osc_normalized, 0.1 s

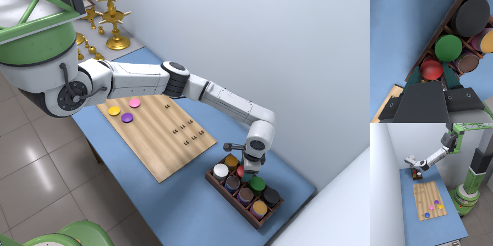R 762 -271 82, 0 0 -100, -69 -72 0, 55. Base. Camera 279 -462 935, 42 47 -78, 77 -64 3

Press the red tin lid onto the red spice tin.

[-0.001, 0.000, -0.046, 0.000, 0.000, 0.000, 0.05, 0.000, 0.000, 0.000]
